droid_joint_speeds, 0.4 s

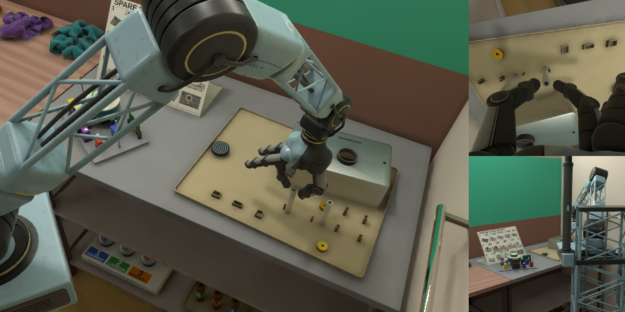R joints 21 41 27 100 -21 45 -102, 734 -4 963, -2 5 -100, -45 89 5, 24, tips 0 -25 176, 30 125 157, 0 22 178, -30 125 157. Torso joints 551. Base. Camera 196 -561 1823, 37 59 -72, 89 -44 9

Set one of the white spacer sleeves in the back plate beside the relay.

[-0.02, 0.05, -0.02, 0.01, -0.03, -0.06, 0.02, 0.84, 0.000, 0.000, 0.000, 0.000, 0.000, 0.000, 0.000, 0.000, 0.000, 0.000, 0.000, 0.000, 0.000, 0.000, 0.000, 0.000]
